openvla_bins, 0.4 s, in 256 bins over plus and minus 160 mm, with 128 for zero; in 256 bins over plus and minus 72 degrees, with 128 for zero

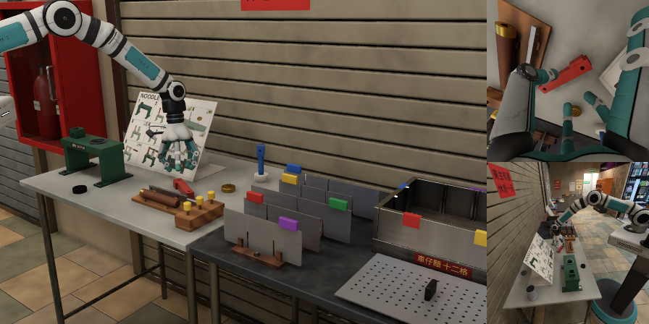R -213 15 1657, 8 98 17, 92 -14 37, 60, tips 0 -37 146, 112 -37 129, 22 31 147, -23 31 146, -112 -37 129. Base. Camera 615, -2 -95 -31

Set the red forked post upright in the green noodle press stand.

131 165 135 129 128 127 73 128 131 127 128 128 128 126 125 127 130 125 127 128 128 128 128 128 128
